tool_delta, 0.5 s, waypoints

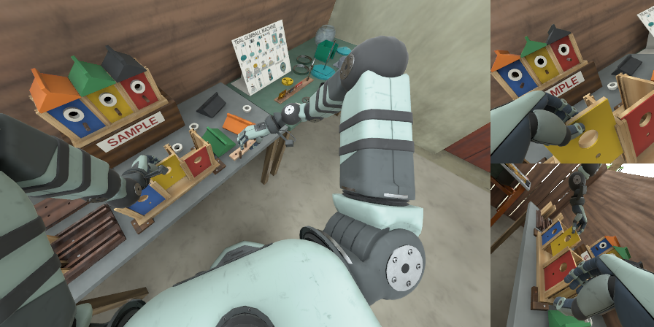R 7 505 391, -34 94 -5, -93 -34 -14, 24, tips 13 21 104, 18 58 106, 3 58 105, -10 58 102. L -296 491 294, 23 88 41, 64 18 -74, 4, tips 14 -37 103, 18 -55 106, 3 -53 106, -9 -32 49. Base. Camera 1468, 0 85 53, 100 0 0

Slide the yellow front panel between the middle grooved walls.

R500500500500500500501t500499500i500500500m500500500 L475511550500500500496t501483492i500509497m501508497r500500500 B500500500
